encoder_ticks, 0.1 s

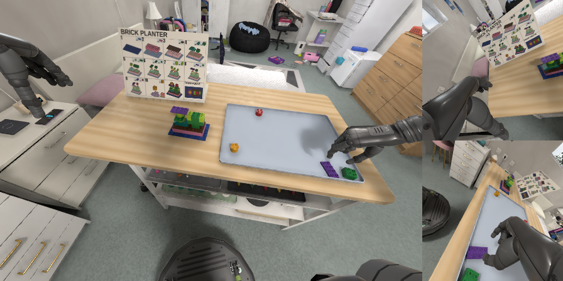R joints 117 108 -96 104 120 -83 -60, 320 -485 77, -1 1 -100, 54 84 0, 25, tips 15 19 125, 15 74 125, 7 44 75, -10 41 66, -22 39 60. L joints 98 50 -43 109 71 -111 46, 496 258 263, 0 0 -100, -100 0 0, 96, tips 15 12 123, 21 -106 124, 4 -106 125, -13 -107 122, -28 -104 102. Torso joints 171. Base. Head -11 40. Camera 164 -18 446, 62 -15 -77, -20 -98 3
3384,3276,954,3229,3414,1103,1361,25,15,19,125,15,74,125,7,44,75,-10,41,66,-22,39,60,3167,2617,1558,3290,2858,786,2569,96,15,12,123,21,-106,124,4,-106,125,-13,-107,122,-28,-104,102,171,0,0,2048,1917,2505

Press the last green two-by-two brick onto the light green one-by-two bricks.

3371,3316,956,3171,3413,1072,1277,26,15,19,125,15,75,125,6,44,75,-10,41,66,-22,39,60,3168,2617,1558,3290,2858,786,2569,96,15,12,123,21,-106,124,4,-106,125,-13,-107,122,-28,-104,102,171,0,0,2048,1919,2505
